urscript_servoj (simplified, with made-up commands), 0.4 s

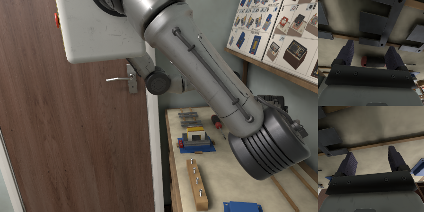R joints 29 32 -59 94 41 -85 68, 438 -176 50, 0 0 -100, -31 -95 0, 77. L joints 27 3 -12 66 8 -92 -8, 558 193 45, 0 0 -100, -30 -95 0, 77. Torso joints 501. Base. Camera -71 -700 489, 29 89 -34, 94 -33 -5
right: servoj([0.5048, 0.5535, -1.0244, 1.6405, 0.7140, -1.4839, 1.1858])
right: rq_move(46)
left: servoj([0.4650, 0.0469, -0.2120, 1.1550, 0.1364, -1.6010, -0.1332])
left: rq_move(47)
set_torso([0.501])
set_base([0.000, 0.000, 0.0000])

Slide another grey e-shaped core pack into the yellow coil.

left: servoj([0.4660, 0.0447, -0.2164, 1.1201, 0.1365, -1.5674, -0.1417])
